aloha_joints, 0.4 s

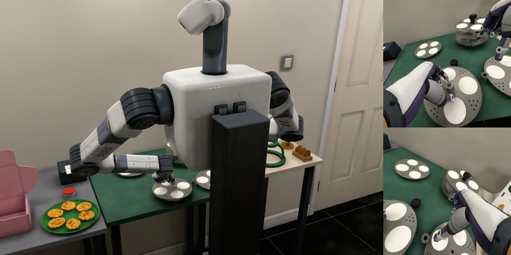R joints 28 43 -58 102 21 -50 65, 521 -150 106, 0 26 -97, 100 0 0, 70, tips 15 -12 123, 15 101 125, 6 44 74, -10 40 66, -22 39 59. L joints 41 29 -97 103 -6 -61 122, 431 -5 62, 8 -42 -91, -98 -17 0, 24, tips 15 -20 124, 15 -74 125, 6 -44 71, -10 -40 61, -21 -39 55. Torso joints 892. Base. Camera -887 499 937, 84 -38 -39, -41 -91 1
[0.721, 0.502, -1.698, 1.791, -0.112, -1.066, 2.131, 0.25, 0.015, -0.020, 0.124, 0.015, -0.074, 0.125, 0.006, -0.044, 0.071, -0.010, -0.040, 0.061, -0.021, -0.039, 0.055, 0.481, 0.752, -1.020, 1.780, 0.364, -0.866, 1.135, 0.73, 0.015, -0.012, 0.123, 0.015, 0.101, 0.125, 0.006, 0.044, 0.074, -0.010, 0.040, 0.066, -0.022, 0.039, 0.059, 0.892, 0.000, 0.000, 0.000]

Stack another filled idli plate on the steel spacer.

[0.745, 0.519, -1.684, 1.817, -0.077, -1.071, 2.106, 0.26, 0.015, -0.019, 0.124, 0.015, -0.074, 0.125, 0.006, -0.044, 0.074, -0.010, -0.040, 0.065, -0.021, -0.039, 0.059, 0.489, 0.749, -1.018, 1.786, 0.371, -0.878, 1.132, 0.73, 0.015, -0.012, 0.123, 0.015, 0.105, 0.124, 0.006, 0.044, 0.073, -0.010, 0.040, 0.066, -0.021, 0.039, 0.059, 0.892, 0.000, 0.000, 0.000]
